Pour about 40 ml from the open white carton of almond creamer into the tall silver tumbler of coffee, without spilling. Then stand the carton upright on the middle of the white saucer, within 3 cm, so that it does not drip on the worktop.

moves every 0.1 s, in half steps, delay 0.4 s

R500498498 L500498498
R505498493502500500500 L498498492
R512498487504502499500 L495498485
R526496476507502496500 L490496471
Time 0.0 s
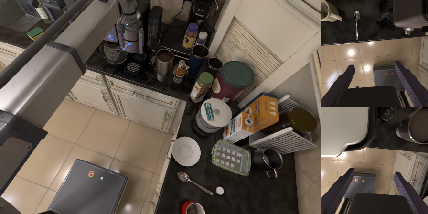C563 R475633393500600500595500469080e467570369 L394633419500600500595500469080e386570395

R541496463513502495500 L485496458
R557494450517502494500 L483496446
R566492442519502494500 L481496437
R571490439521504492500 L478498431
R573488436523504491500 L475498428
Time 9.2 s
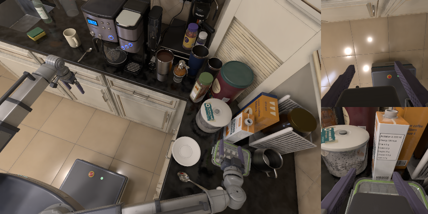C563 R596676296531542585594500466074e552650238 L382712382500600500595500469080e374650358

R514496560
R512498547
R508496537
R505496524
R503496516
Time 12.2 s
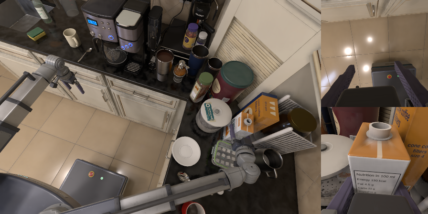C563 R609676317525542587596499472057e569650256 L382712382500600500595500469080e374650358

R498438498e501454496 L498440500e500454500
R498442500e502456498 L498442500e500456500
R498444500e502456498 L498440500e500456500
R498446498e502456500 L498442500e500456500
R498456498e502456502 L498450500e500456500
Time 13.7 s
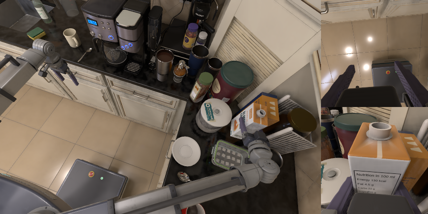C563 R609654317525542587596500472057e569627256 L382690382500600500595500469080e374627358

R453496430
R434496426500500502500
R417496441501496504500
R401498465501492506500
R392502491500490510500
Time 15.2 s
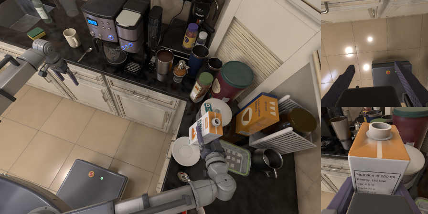C563 R556656308502546589598518489057e531627246 L382690382500600500595500469080e374627358

R426500580495488524500
R434498585493490524500
R440498588492490522500
R442496587492490522500
R440496588492490522500
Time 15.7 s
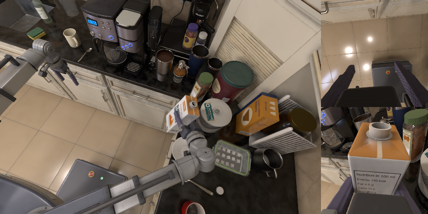C563 R533657326482548586594535500057e521627262 L382690382500600500595500469080e374627358

R438494586494490520500
R437492584493490518500
R435492583492490520500
R433490583489488525500
R436488576487488527500
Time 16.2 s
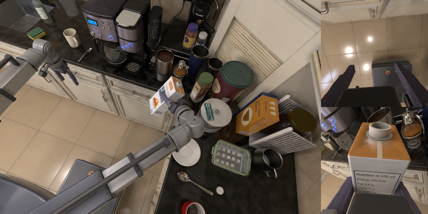C563 R516658350464548580584555505057e518627286 L382690382500600500595500469080e374627358

R443484569486488529500
R452482557484488530500
R463478548484488530500
R471476540482490530500
R479474535480490533500
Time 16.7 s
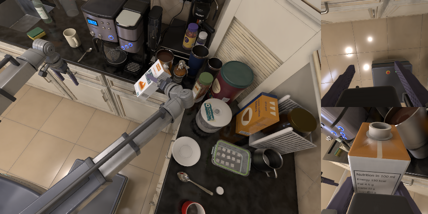C563 R498656373446546571570571507057e514627311 L382690382500600500595500469080e374627358

R488474533482492530500
R498474531483494526500
R506474527484494524500
R513476524488496519500
R517482521491498514500
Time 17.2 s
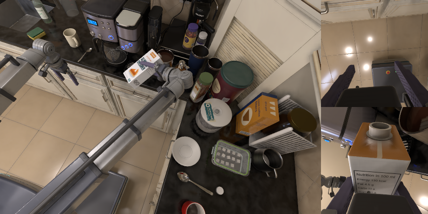C563 R489652386427539557546589499057e518627331 L382690382500600500595500469080e374627358

R515488513494498509500
R509490506
hold
hold
R498496498
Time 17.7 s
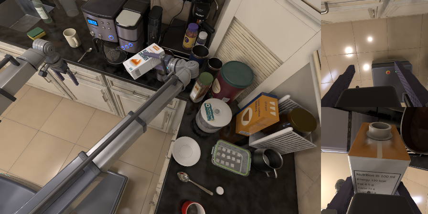C563 R491647393418531548529595488057e526627344 L382690382500600500595500469080e374627358

hold
hold
hold
R499494496500500502500
hold
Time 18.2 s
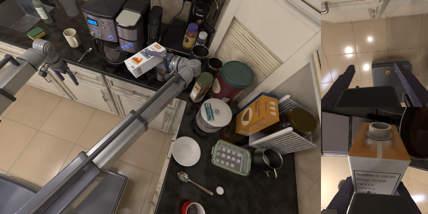C563 R492646394417530548527595488057e528627345 L382690382500600500595500469080e374627358

hold
hold
hold
hold
hold
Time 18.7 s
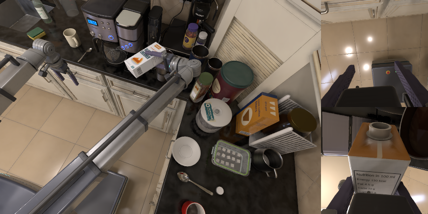C563 R492646394417530548527595488057e528627345 L382690382500600500595500469080e374627358

hold
hold
hold
hold
hold
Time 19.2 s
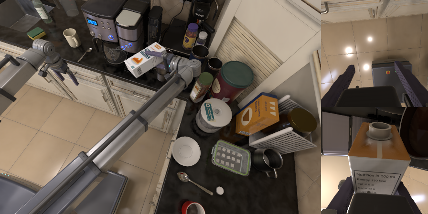C563 R492646394417530548527595488057e528627345 L382690382500600500595500469080e374627358

hold
hold
hold
hold
hold
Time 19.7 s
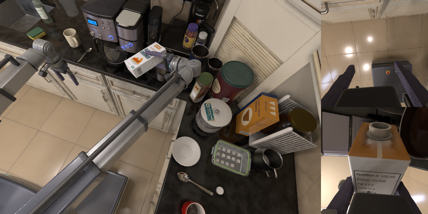C563 R492646394417530548527595488057e528627345 L382690382500600500595500469080e374627358

hold
hold
hold
hold
hold
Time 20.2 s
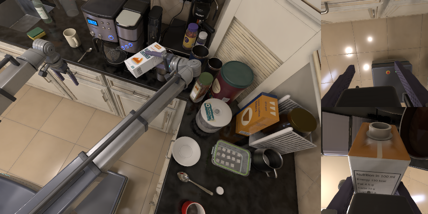C563 R492646394417530548527595488057e528627345 L382690382500600500595500469080e374627358

hold
hold
hold
hold
hold
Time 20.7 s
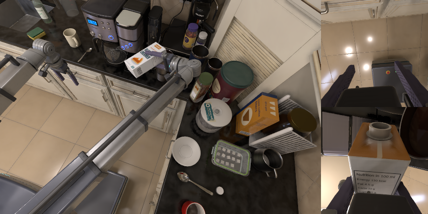C563 R492646394417530548527595488057e528627345 L382690382500600500595500469080e374627358

hold
hold
hold
hold
hold
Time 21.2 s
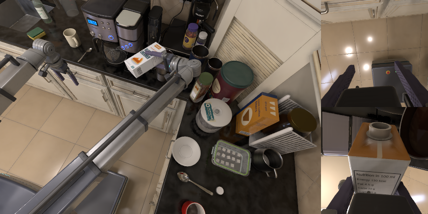C563 R492646394417530548527595488057e528627345 L382690382500600500595500469080e374627358

hold
hold
hold
hold
hold
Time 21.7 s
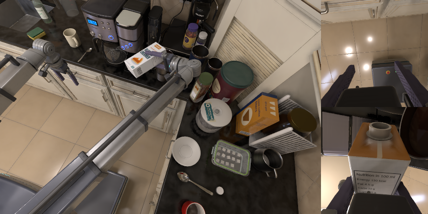C563 R492646394417530548527595488057e528627345 L382690382500600500595500469080e374627358

hold
hold
hold
hold
hold
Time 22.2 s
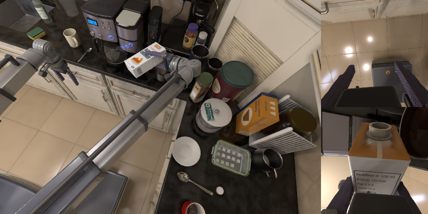C563 R492646394417530548527595488057e528627345 L382690382500600500595500469080e374627358

hold
hold
hold
hold
R500494498498500502500
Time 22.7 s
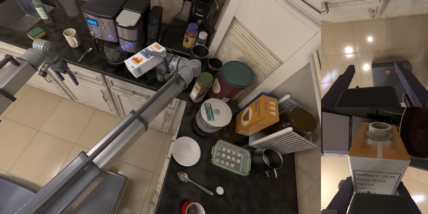C563 R492646394417530548527595488057e528627345 L382690382500600500595500469080e374627358

R500492498497500505500
R498490498495500507500
R498488498494500509500
R498484498494500511500
R500484498494500511500
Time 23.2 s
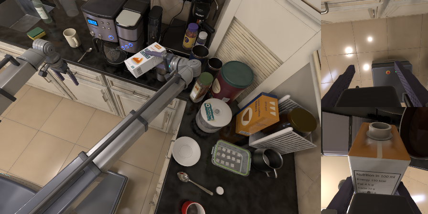C563 R492646394417530547527595487057e528627345 L382690382500600500595500469080e374627358

R500484498494500511500
R500486498494500509500
R500488498495500507500
R500490498497500505500
hold
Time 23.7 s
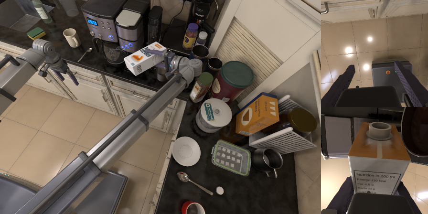C563 R492643394415526546519596482057e529627346 L382690382500600500595500469080e374627358

hold
hold
R498496498
hold
hold
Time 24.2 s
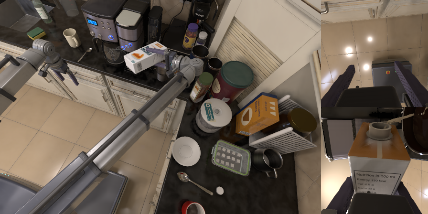C563 R492642394414523545514596478057e530627347 L382690382500600500595500469080e374627358

hold
hold
hold
hold
hold
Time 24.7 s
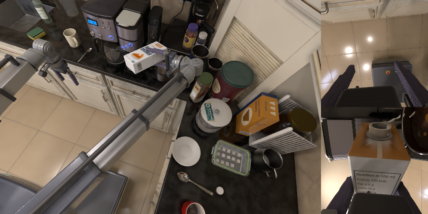C563 R492642394414523545514596478057e530627347 L382690382500600500595500469080e374627358

hold
hold
hold
hold
hold
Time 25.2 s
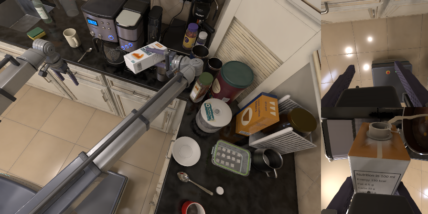C563 R492642394414523545514596478057e530627347 L382690382500600500595500469080e374627358

hold
hold
hold
hold
hold
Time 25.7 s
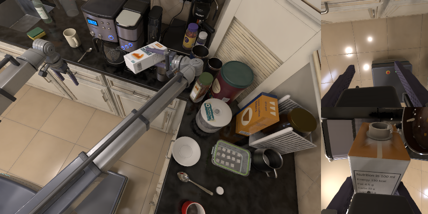C563 R492642394414523545514596478057e530627347 L382690382500600500595500469080e374627358

hold
hold
hold
hold
hold
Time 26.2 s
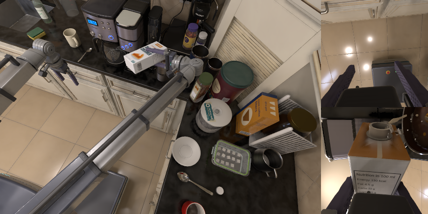C563 R492642394414523545514596478057e530627347 L382690382500600500595500469080e374627358

hold
hold
hold
hold
hold
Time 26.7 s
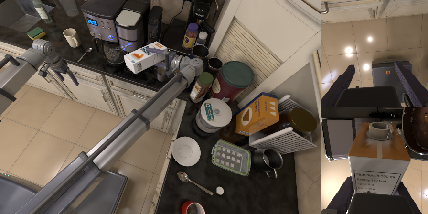C563 R492642394414523545514596478057e530627347 L382690382500600500595500469080e374627358

R500494498500500502500
R500492498498500502500
R498492498498500502500
R498494498498500502500
hold
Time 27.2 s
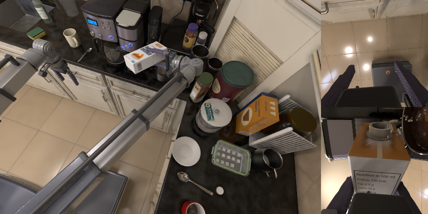C563 R492642394414523545514596478057e530627347 L382690382500600500595500469080e374627358

hold
hold
hold
hold
hold
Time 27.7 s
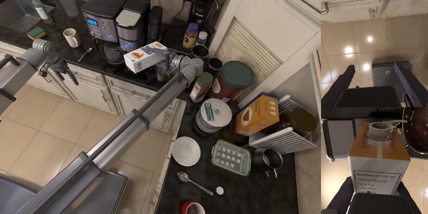C563 R492641394413522545513596477057e530627347 L382690382500600500595500469080e374627358

hold
hold
hold
hold
hold
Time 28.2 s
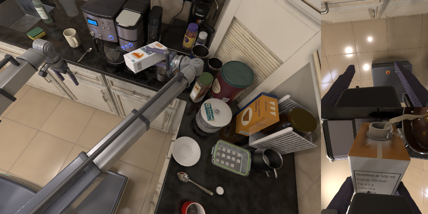C563 R492641394413522545513596477057e530627347 L382690382500600500595500469080e374627358

hold
hold
hold
hold
hold
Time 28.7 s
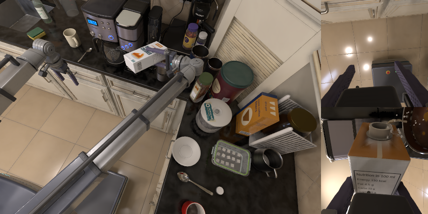C563 R492641394413522545513596477057e530627347 L382690382500600500595500469080e374627358

hold
hold
hold
hold
hold
